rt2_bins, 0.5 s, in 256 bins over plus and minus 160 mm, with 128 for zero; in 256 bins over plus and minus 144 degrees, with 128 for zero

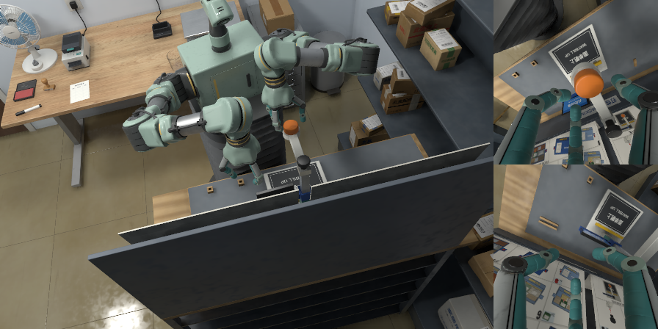R 509 -123 1238, 1 1 -100, 26 96 2, 58, tips 0 -37 146, 32 18 147, -32 18 147. L 371 51 1200, 20 -2 -98, 19 98 1, 51, tips 0 66 146, 15 -8 147, -15 -9 146. Base. Camera 1103 -262 2137, -56 13 -82, 40 91 -12

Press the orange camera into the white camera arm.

0 128 128 128 128 128 128 151 128 128 128 128 128 128 128 128 128 134 150 130 129 134 128 163 128 128 128 128 128 128 128 128 128 128 128 128
